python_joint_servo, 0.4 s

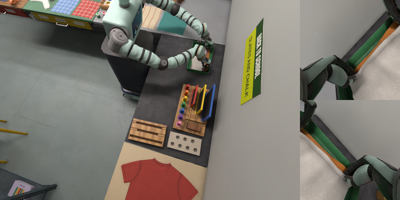R joints 68 13 -55 54 48 -73 75, 642 -16 42, 0 0 -100, 100 2 0, 0, tips 13 34 103, 19 44 105, 4 45 104. L joints 53 31 -42 70 49 -74 64, 637 175 33, -1 0 -100, -100 -3 1, 0, tips 13 -34 103, 18 -45 104, 4 -46 103. Torso joints 264. Base. Camera 467 -766 1049, -16 32 -93, 96 29 -6
right.servo_j([1.183, 0.230, -0.958, 0.936, 0.838, -1.277, 1.307])
right.gripper.move(0.000)
right.move_thumb(0.013, 0.034, 0.103)
right.move_index(0.019, 0.044, 0.105)
right.move_middle(0.004, 0.045, 0.104)
left.servo_j([0.927, 0.534, -0.726, 1.227, 0.851, -1.299, 1.118])
left.gripper.move(0.000)
left.move_thumb(0.013, -0.034, 0.103)
left.move_index(0.018, -0.045, 0.104)
left.move_middle(0.004, -0.046, 0.103)
torso.move(0.264)
base.move(0.000, 0.000, 0.000)

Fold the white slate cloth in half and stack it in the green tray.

right.servo_j([1.181, 0.232, -0.958, 0.938, 0.838, -1.274, 1.304])
right.move_thumb(0.014, 0.043, 0.099)
right.move_index(0.017, 0.037, 0.102)
right.move_middle(0.004, 0.043, 0.103)
left.servo_j([0.918, 0.535, -0.724, 1.244, 0.844, -1.316, 1.144])
left.move_thumb(0.014, -0.042, 0.100)
left.move_index(0.017, -0.038, 0.102)
